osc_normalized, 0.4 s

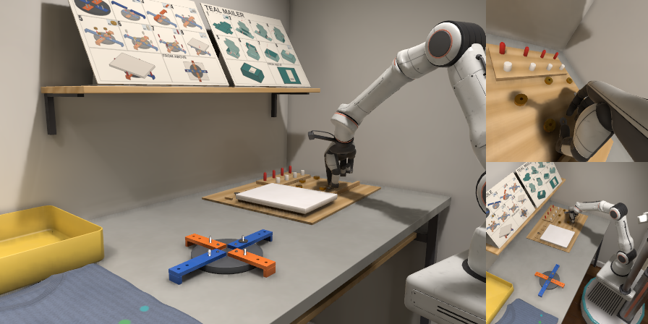R 706 -162 12, -1 0 -100, 77 -64 -1, 12, tips 25 43 155, 25 90 157, 9 61 105, -14 57 94, -30 56 85. Base. Camera -263 913 358, 81 -56 -18, -57 -82 0

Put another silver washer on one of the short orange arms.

[0.007, 0.011, -0.059, 0.000, 0.002, -0.006, 0.83, 0.000, 0.000, 0.000, 0.000, 0.000, 0.000, 0.000, 0.000, 0.000, 0.000, 0.000, 0.000, 0.000, 0.000, 0.000, 0.000, 0.000, 0.000]
